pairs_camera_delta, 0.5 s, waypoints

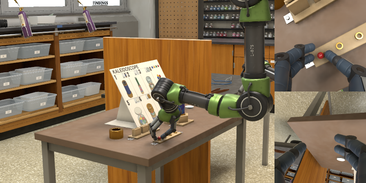R 543 13 2191, -15 73 67, -68 42 -60, 52, tips 0 -35 145, 12 34 146, -12 34 146. L 90 179 1777, -32 78 54, 91 11 39, 18, tips 0 17 145, 12 -18 147, -12 -18 147. Base. Camera 540, -2 -98 -19

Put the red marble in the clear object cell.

R: grip=+1 thumb thumb_x=+0 thumb_y=+0 thumb_z=+0 index index_x=+0 index_y=+1 index_z=+0 middle middle_x=+0 middle_y=+0 middle_z=+0 | L: position x=-1 y=+3 z=+1 rotation rx=-0.1 ry=-0.1 rz=+0.0 grip=-11 thumb thumb_x=+0 thumb_y=-5 thumb_z=+0 index index_x=+0 index_y=+7 index_z=+0 middle middle_x=+0 middle_y=+8 middle_z=+0 | base forward=+0 left=+0 turn_left=+0.0
